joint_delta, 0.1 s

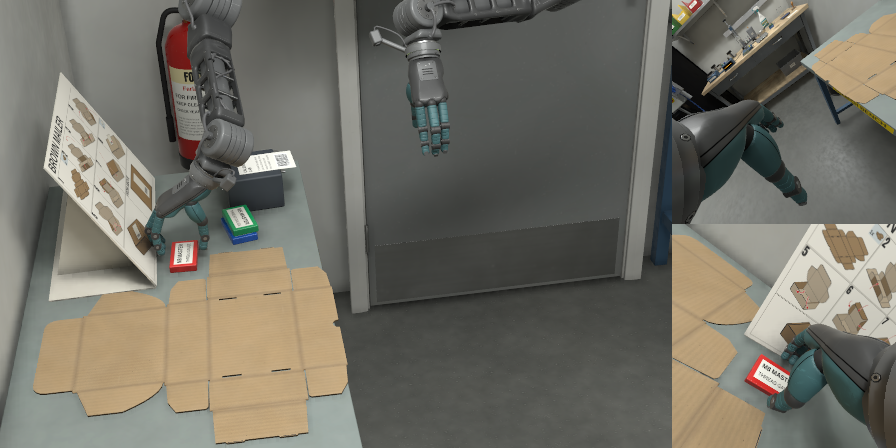R joints 19 29 -26 58 -2 -77 108, 487 -494 852, -1 0 -100, -4 -100 0, 62, tips 15 9 125, 21 86 126, 4 86 125, -13 86 122. L joints 29 15 -67 99 -2 -83 68, 458 -32 1011, 0 0 -100, -100 0 0, 96, tips 15 12 123, 21 -106 124, 4 -106 125, -13 -107 122. Torso joints 592. Base. Camera 2237 -380 1897, -86 9 -51, 13 99 -5

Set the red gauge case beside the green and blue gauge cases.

R512485494457490528507497t500501500i500499500m500500500r500500500
